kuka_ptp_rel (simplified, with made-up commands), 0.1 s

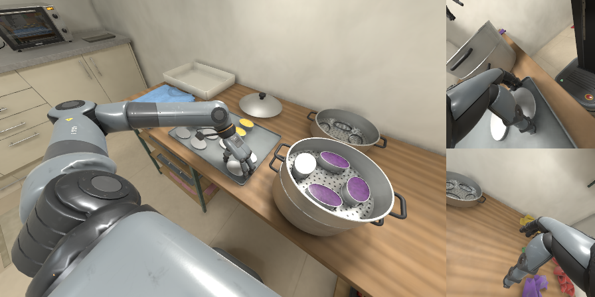R joints 80 138 -63 116 -76 71 -152, 400 -442 309, 1 0 -100, 90 -43 1, 96, tips 17 -13 122, 29 106 123, 6 107 125, -18 107 121. L joints 39 78 -45 126 112 -62 -54, 424 153 22, -1 -2 -100, 19 98 -2, 88, tips 16 5 124, 28 -99 125, 6 -99 125, -13 -40 67. Torso joints 569. Base. Camera 118 38 501, 57 32 -76, 49 -87 0

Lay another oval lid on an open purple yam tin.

L: PTP_REL {A1 -0.07, A2 0.03, A3 0.00, A4 -0.05, A5 0.03, A6 0.01, A7 -0.13}
L: GRIP(87.3)
